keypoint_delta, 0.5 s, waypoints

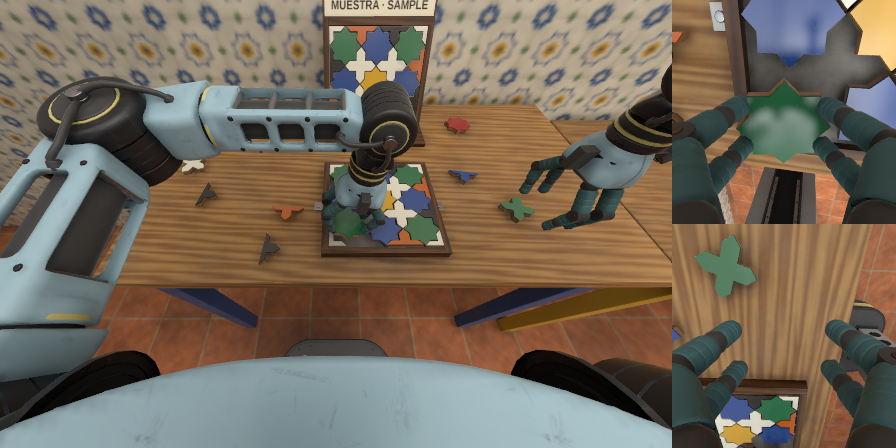R 377 318 244, 0 100 0, 5 0 -100, 63, tips 19 -40 131, 19 39 131, -19 39 131, -19 -39 131. L 25 380 251, -16 99 0, 99 16 1, 49, tips 19 33 130, 19 -33 131, -19 -33 131, -19 33 131. Base. Head 0 57. Camera 439, 0 84 54, 100 0 0

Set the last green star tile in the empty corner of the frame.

R500500500500500504500500495t500500500i500500500m500500500r500500500 L497520501490497499519503500t500493499i500513498m500513498r500488498 B500500500 E499500
